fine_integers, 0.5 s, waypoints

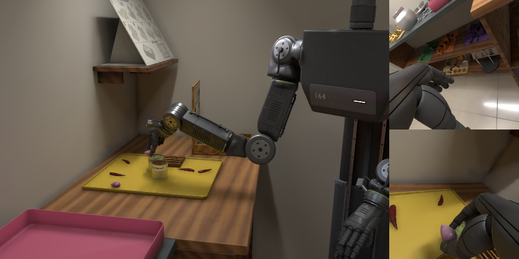R 345 -592 92, 20 -23 -95, -33 -93 15, 10, tips 12 23 105, 13 55 106, 6 37 55, -9 35 50, -18 34 45. L 268 150 3, 0 0 -100, -98 18 0, 81, tips 13 10 103, 18 -89 104, 3 -90 105, -11 -90 102, -24 -88 86. Base. Camera 1141 583 521, -63 -74 -24, -76 65 0
34517,-59205,9158,28881,-4733,3519,978,1235,2340,10460,1283,5483,10570,569,3674,5494,-850,3462,4980,-1833,3444,4475,26798,14993,309,-20149,24058,33,8060,1263,1032,10331,1775,-8901,10426,332,-8951,10525,-1056,-9012,10209,-2367,-8787,8574,0,0,0

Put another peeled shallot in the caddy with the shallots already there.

12436,-61006,10754,27519,-2270,3087,0,1374,3260,10280,1390,4641,10366,564,3675,5485,-855,3473,4973,-1809,3446,4461,26754,14975,330,-20139,24047,37,8060,1261,1031,10331,1775,-8900,10427,331,-8950,10526,-1056,-9014,10209,-2367,-8786,8575,-1,11,4
